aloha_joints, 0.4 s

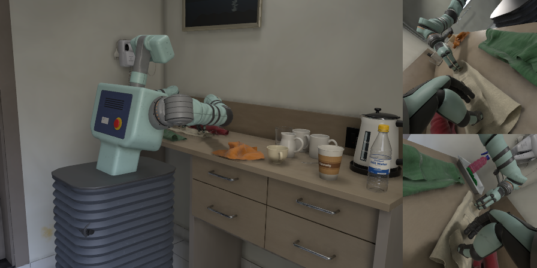R joints 94 13 -57 56 97 -60 -16, 611 171 873, 22 11 -97, 10 99 13, 20, tips 12 22 104, 17 54 105, 4 54 105. L joints 80 58 -45 42 150 -118 -50, 624 351 872, 0 0 -100, 3 100 0, 28, tips 12 -19 104, 17 -60 105, 3 -60 105. Torso joints 151. Base. Camera -781 -1291 1259, 68 71 -20, 73 -69 2
[1.393, 1.004, -0.785, 0.740, 2.620, -2.053, -0.867, 0.35, 0.012, -0.019, 0.104, 0.017, -0.060, 0.105, 0.003, -0.060, 0.105, 1.633, 0.218, -0.997, 0.984, 1.700, -1.056, -0.274, 0.25, 0.012, 0.022, 0.104, 0.017, 0.054, 0.105, 0.004, 0.054, 0.105, 0.151, 0.000, 0.000, 0.000]

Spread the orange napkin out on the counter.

[1.394, 1.075, -0.777, 0.917, 2.647, -2.026, -0.734, 0.50, 0.012, -0.013, 0.104, 0.017, -0.066, 0.105, 0.003, -0.065, 0.105, 1.679, 0.303, -0.982, 1.074, 1.820, -1.224, -0.172, 0.50, 0.012, 0.012, 0.105, 0.017, 0.065, 0.105, 0.004, 0.065, 0.105, 0.151, 0.000, 0.000, 0.000]
